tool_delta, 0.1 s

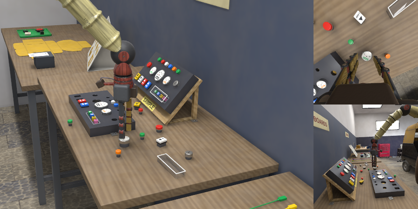R -103 622 1280, 0 100 1, -11 1 -99, 53. Camera 1545, 1 38 93, 100 -2 0

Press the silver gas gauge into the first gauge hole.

R501503500499500500500
